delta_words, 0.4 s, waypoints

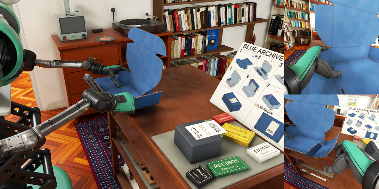R -84 495 839, -6 83 55, 88 -22 42, 42, tips 15 7 124, 14 86 125, 6 43 74, -10 40 66, -21 39 60. L -104 542 1210, 60 61 -52, -80 39 -46, 74, tips 24 -6 125, 21 -97 124, 4 -92 125, -12 -88 121, -28 -90 109. Base. Camera 1298, -1 46 89, 100 2 0

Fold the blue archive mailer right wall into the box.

R left 21 up 18 away 50 tipnear 12 cw 6 tipright 10 open 1t500499500i501501499m500500500r500500500l500500500 L left 1 down 9 near 2 tipaway 0 open 3t491505500i500504501m500500500r500500500l500500500 B500500500
